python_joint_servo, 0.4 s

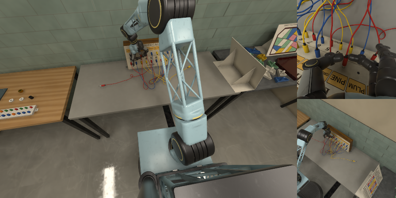R joints -10 40 10 85 -31 55 -66, 834 138 162, 18 -28 -94, -16 94 -31, 11, tips 0 -20 157, 30 95 176, 0 15 160, -30 94 176. Torso joints 495. Base. Camera 8 194 781, 52 -8 -85, -14 -99 0
arm.servo_j([-0.178, 0.691, 0.167, 1.476, -0.533, 0.961, -1.148])
arm.gripper.move(0.011)
arm.move_thumb(0.000, -0.020, 0.157)
arm.move_index(0.030, 0.095, 0.176)
arm.move_middle(0.000, 0.015, 0.160)
arm.move_ring(-0.030, 0.094, 0.176)
torso.move(0.495)
base.move(0.000, 0.000, 0.000)

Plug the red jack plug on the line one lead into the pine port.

arm.servo_j([-0.173, 0.681, 0.171, 1.499, -0.538, 0.934, -1.157])
arm.gripper.move(0.020)
arm.move_thumb(0.000, -0.025, 0.157)
arm.move_index(0.030, 0.102, 0.173)
arm.move_middle(0.000, 0.018, 0.159)
arm.move_ring(-0.030, 0.101, 0.172)
